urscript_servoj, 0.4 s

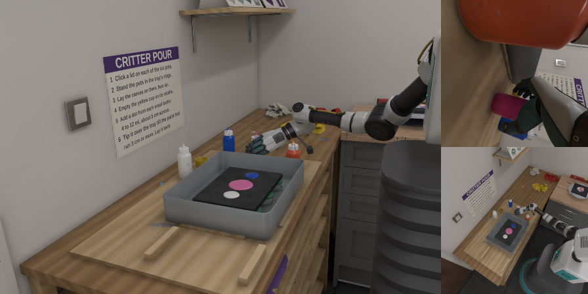R joints 27 34 62 81 -51 -128, 617 -438 61, 79 -20 -57, 25 97 0, 72, tips 15 3 124, 21 90 125, 4 91 125, -12 91 121, -27 91 109. Torso joints 445. Base. Camera 135 898 568, 41 -86 -32, -91 -42 -4
servoj([0.4700, 0.5907, 1.0833, 1.4132, -0.8970, -2.2420])
rq_move(63)
set_thumb([0.015, 0.003, 0.124])
set_index([0.021, 0.090, 0.125])
set_middle([0.004, 0.091, 0.125])
set_ring([-0.012, 0.091, 0.121])
set_little([-0.027, 0.091, 0.109])
set_torso([0.445])
set_base([0.000, 0.000, 0.0000])

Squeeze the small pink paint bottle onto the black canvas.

servoj([0.4997, 0.5795, 1.0341, 1.4133, -0.9013, -2.2725])
rq_move(150)
set_thumb([0.015, 0.017, 0.124])
set_index([0.021, 0.070, 0.125])
set_middle([0.004, 0.071, 0.125])
set_ring([-0.012, 0.071, 0.121])
set_little([-0.028, 0.076, 0.110])
set_base([0.000, 0.000, 0.0001])
